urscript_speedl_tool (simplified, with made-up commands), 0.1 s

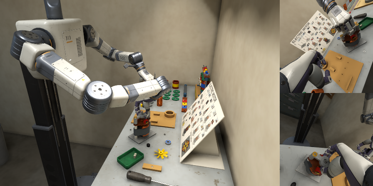R 8 505 895, -4 100 2, -69 -4 73, 34, tips 15 21 124, 24 70 126, 7 70 125, -10 43 56, -22 42 51. L 35 466 1119, 0 100 0, -73 0 69, 10, tips 17 -29 106, 17 -65 108, 6 -44 74, -10 -40 66, -22 -39 59. Base. Camera 644, 0 39 92, 100 1 0

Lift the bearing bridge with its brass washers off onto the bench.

right: speedl(in_tool([0.001, 0.000, -0.011, 0.00, 0.00, 0.00]), a=5)
right: rq_move(204)
right: set_thumb([0.000, 0.000, 0.000])
right: set_index([0.000, 0.000, 0.000])
right: set_middle([0.000, 0.000, 0.000])
right: set_ring([0.000, 0.000, 0.000])
right: set_little([0.000, 0.000, 0.000])
left: speedl(in_tool([0.000, 0.000, 0.000, 0.00, 0.00, 0.00]), a=5)
left: rq_move(227)
left: set_thumb([0.000, 0.000, 0.000])
left: set_index([0.000, 0.000, 0.000])
left: set_middle([0.000, 0.000, 0.000])
left: set_ring([0.000, 0.000, 0.000])
left: set_little([0.000, 0.000, 0.000])
set_base([0.000, 0.000, 0.00])
